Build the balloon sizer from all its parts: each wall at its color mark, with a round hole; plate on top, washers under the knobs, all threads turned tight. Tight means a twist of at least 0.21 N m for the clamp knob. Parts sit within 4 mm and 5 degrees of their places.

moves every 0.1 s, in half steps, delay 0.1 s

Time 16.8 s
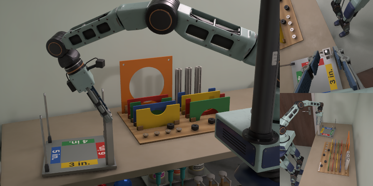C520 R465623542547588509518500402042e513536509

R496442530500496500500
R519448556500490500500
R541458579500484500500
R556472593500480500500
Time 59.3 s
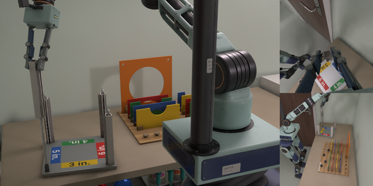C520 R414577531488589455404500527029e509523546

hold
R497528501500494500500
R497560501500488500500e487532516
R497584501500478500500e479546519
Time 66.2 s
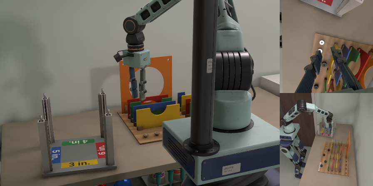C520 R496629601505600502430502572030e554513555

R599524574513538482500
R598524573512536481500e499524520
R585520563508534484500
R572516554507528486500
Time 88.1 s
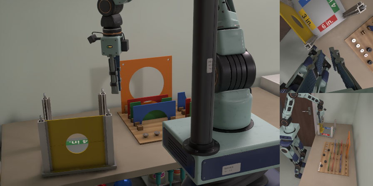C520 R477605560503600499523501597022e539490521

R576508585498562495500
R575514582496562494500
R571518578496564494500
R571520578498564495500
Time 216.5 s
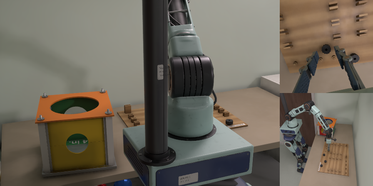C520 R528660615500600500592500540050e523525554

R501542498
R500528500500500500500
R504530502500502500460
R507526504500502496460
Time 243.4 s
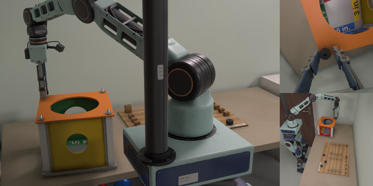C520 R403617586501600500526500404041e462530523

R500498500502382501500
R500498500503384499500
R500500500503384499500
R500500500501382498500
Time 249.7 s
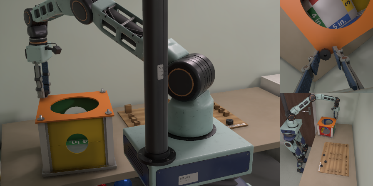C520 R403617586500600500494500400040e462530522

R502500501500382500500
R500500500502382501500
R500500500503382499500
R499498502501382498500
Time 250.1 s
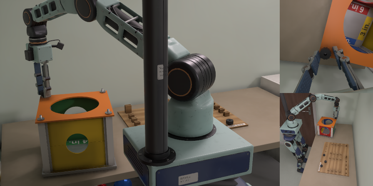C520 R403617586501600501574500433040e464529525

R499498502501382498500
R502500501500382500500
R500500500502382501500
R500500500503382499500
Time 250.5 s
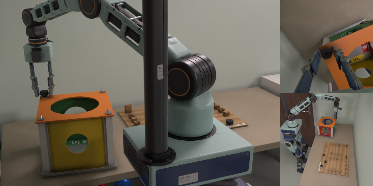C520 R403617586501600502599499515040e467528528

R500500500501380498500
R500500500501382498500
R500500500501382498500
R500498500503382499500
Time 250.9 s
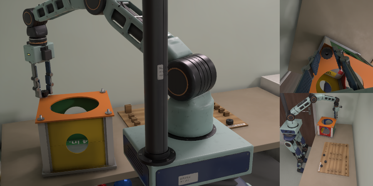C520 R403617586500600502550498586040e471527531

R502500501503384499500
R500500500501382498500
R500500500501382498500
R499500502501382498500
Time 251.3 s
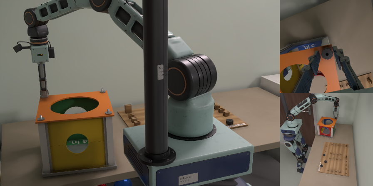C520 R403617586499600502464498593040e474527534

R500500500501382498500
R502500501501382498500
R500500500500398500460
R500500500500478500500
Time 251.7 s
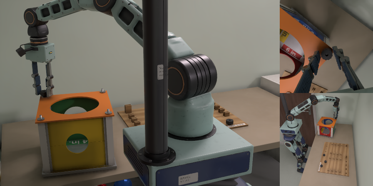C520 R403617586499600501405499531040e477529538

R500500500499564502500
R500500500499606502500
R500500500499614502500
R501500498499614502500
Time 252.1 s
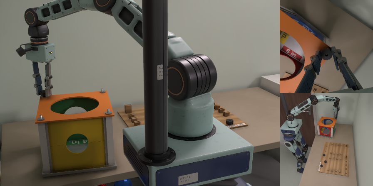C520 R403617586498600501415498553031e476528537

R501500498499612502500
R501500498497614501500
R501500498497612501500
R502500496497612501500
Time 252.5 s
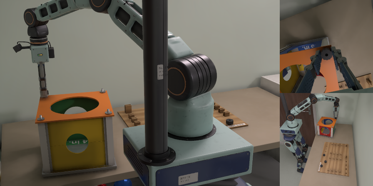C520 R403617586499600502485497599030e473527534

R502500496497614501500
R502500496497614501500
R503500495497610501500
R503500495497596501500
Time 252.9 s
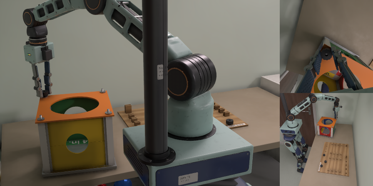C520 R403617587500600503564498576030e470527530

R501500494497582501500
R501500494497574501500
R501500494497574501500
R501502494497574501500
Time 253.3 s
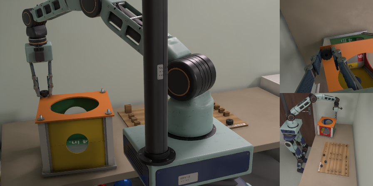C520 R403617587501600503598498521030e467528528

R501502494496574503500
R499502493496572503500
R499502493497574501500
R499502493497574501500
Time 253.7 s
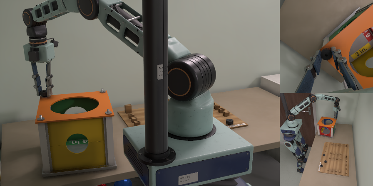C520 R403617587501600502594499466030e465529526

R499502493497574501500
R497502492497572501500
R497502492497574501500
R497502492497574501500
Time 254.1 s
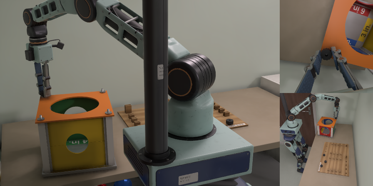C520 R403617587501600501562500421030e464530525

R497502492497574501500
R497502492497574501500
R496502494497570501500
R500500500500482500500
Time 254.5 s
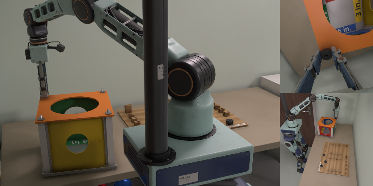C520 R404617587501600501511500401030e462530523

hold
R500500500500478500500
hold
hold
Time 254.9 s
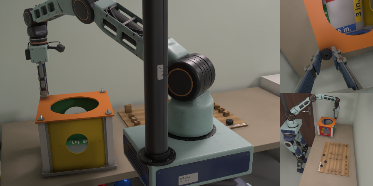C520 R404617587501600501518501402030e462530523

R500500500500520500500
R500500500500542500500
R500500500500554500500
R500500500500552500500
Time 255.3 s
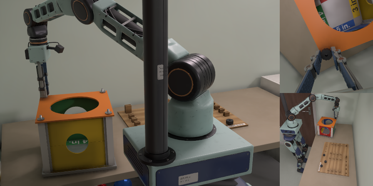C520 R404617587501600501499501400030e462530523

R500500500500534500500
hold
hold
R500500500500504500514
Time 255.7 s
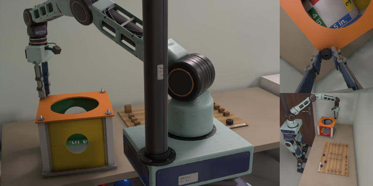C520 R403617587501600501481501402030e461531522

hold
hold
hold
hold
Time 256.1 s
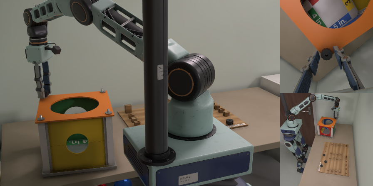C520 R403617587501600501480501402044e461531522

hold
R500476500
R505454498
R526446488500496500500
R551454479500492500500
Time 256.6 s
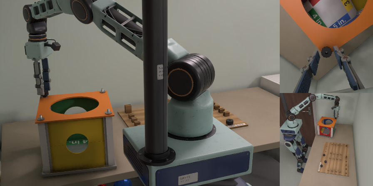C520 R404612586501600501480501402044e462529522

R580464478500484500500
R604474480500476500500
R615488488500470500500
R615498493499466497500
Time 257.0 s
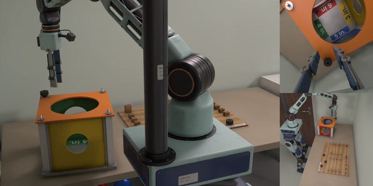C520 R420605582500600501491501400044e472511514

R616510500499462497500
R615518506499458497506
R614524510501458498500
R611528511500458500500
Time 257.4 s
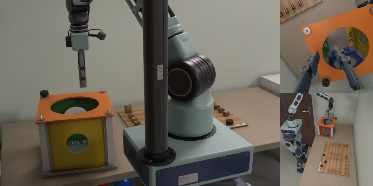C520 R446606582500600501520501402044e486500512

R611534515498456499500
R611538520499454497500
R606544520501454498500
R604546521500454500500
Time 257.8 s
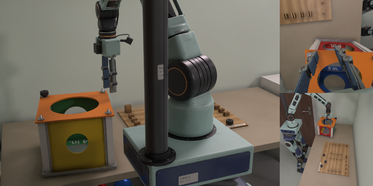C520 R470613585500600501551501414050e497496515

R604550525500452500500
R602554529501452498500
R598556527501454498500
R597556529501452498500
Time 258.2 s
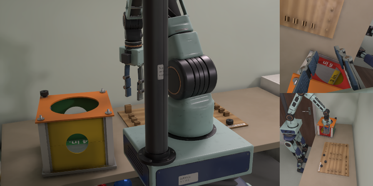C520 R493624590499600500578501437050e505497523

R596560532501452498500
R595562534501452498500
R590564534500452500500
R589564531500452500500
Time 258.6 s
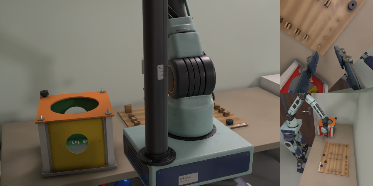C520 R513637596500600500595500468050e515504535

R577556530503458499500
R564546525503466499500
R542532519503476499500
R526522511501486498500
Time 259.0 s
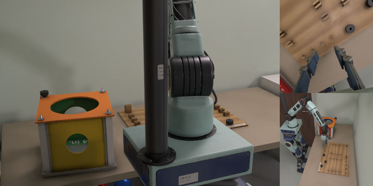C520 R530650602500600499600500500050e527513545

R513510504500494500500
R504502502
hold
hold
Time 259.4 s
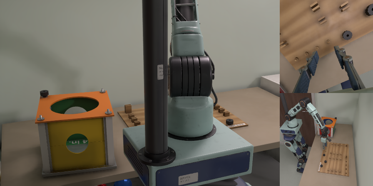C520 R534653604500600499600500507050e530515547

hold
B500495500
B500488499
B501480498
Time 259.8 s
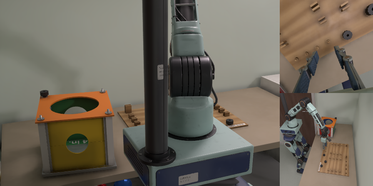C520 R534653604500600500600500506050e530515547

B501474498
B501471498
B501471498
B501474498
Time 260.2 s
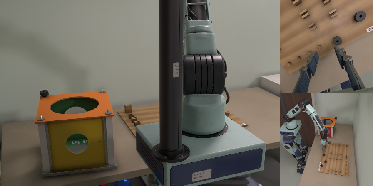C520 R545653607500600500600500506050e540515551

B500480499
B500488499
hold
hold
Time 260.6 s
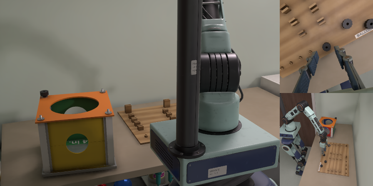C520 R554653610500600499600501505050e549515554

hold
hold
hold
hold
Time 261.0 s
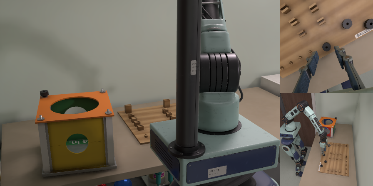C520 R554653610500600500600500505050e549515554

R500524500500498500500
R500548500500496500500
R500560500
R501556503503498499500
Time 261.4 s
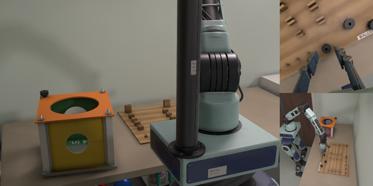C520 R554660610500600499600500507050e549518556

R499542502
R500528500
R500514500500500500500
hold
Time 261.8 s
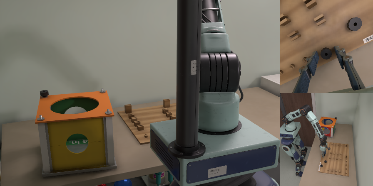C520 R554668610500600500600500508050e550524561

R500500500
R500500500500500500460
R500500500500500500460
R500500500500500500460
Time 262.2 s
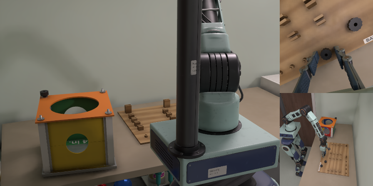C520 R554668611500600500600500508044e550525561

R501500498500500500461
hold
R500500500
hold
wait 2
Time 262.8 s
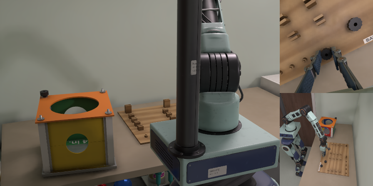C520 R554668611500600500600500508030e550525561

R501476489500496500500
R500448478500490500500
R489428459500472500500
R478422442500454500500
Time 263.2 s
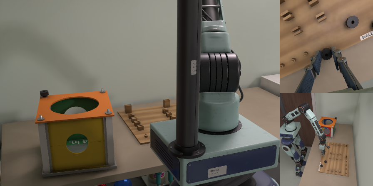C520 R554661607500600501599500514030e550520558

R470428438498442499500
R462438441498438499500
R459450448498438499500
R455456451498436499500
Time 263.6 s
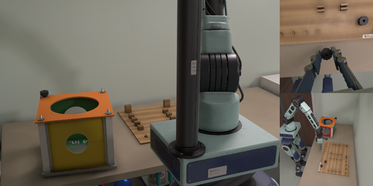C520 R547646594500600501584499554030e550505544

R456460453498438499500
R455464455498438499500
R453466456498438499500
R452468458500438500500
